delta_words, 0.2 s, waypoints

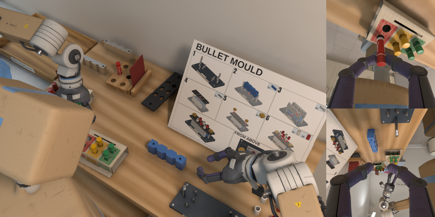R 85 834 496, -56 67 47, -64 0 -76, 24, tips 0 -21 146, 0 20 147. L -275 900 655, 0 91 -41, 100 0 -1, 11, tips 0 15 145, 0 -13 146. Base. Camera 1009, -2 77 63, 100 3 0

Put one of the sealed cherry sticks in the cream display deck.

R right 0 open 1t500500501i500500500 L down 4 near 1 tipnear 1 tipright 1 close 11t500491497i500513494
